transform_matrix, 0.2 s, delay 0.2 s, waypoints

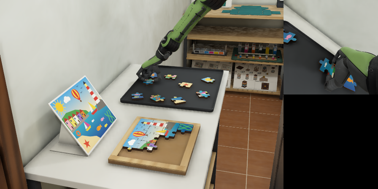R 3 -737 7, 0 0 -100, 25 -97 0, 29, tips 16 16 107, 16 77 108, 7 44 74, -10 41 66. Base. Camera 1347 30 623, -78 -47 -40, -51 86 -3
matrix: 0.968 0.252 -0.003 0.003 0.252 -0.968 0.002 -0.737 -0.002 -0.002 -1.000 0.007; gripper: 0.029; thumb: 0.016 0.016 0.107; index: 0.016 0.077 0.108; middle: 0.007 0.044 0.074; ring: -0.010 0.041 0.066
base: 0.000 0.000 0.000

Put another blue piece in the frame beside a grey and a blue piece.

matrix: 0.968 0.250 -0.009 0.002 0.250 -0.968 0.008 -0.738 -0.006 -0.010 -1.000 0.007; gripper: 0.012; thumb: 0.016 0.022 0.106; index: 0.017 0.071 0.106; middle: 0.007 0.044 0.072; ring: -0.010 0.041 0.065
